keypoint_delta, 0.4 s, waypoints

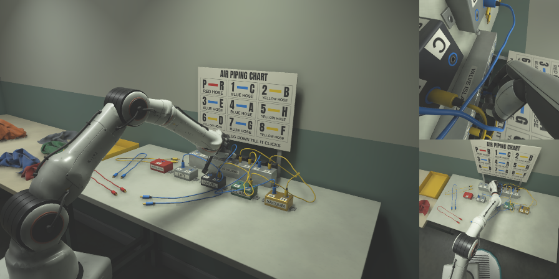R 114 503 1362, 74 47 48, -52 -4 85, 0, tips 24 51 155, 26 78 156, 9 64 89, -15 61 79, -31 60 72. Base. Camera 596, 0 30 95, 100 -1 0

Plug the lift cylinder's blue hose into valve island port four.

R501506501501500495497500503t503516492i503485491m499500500r500500500l501500501 B500500500
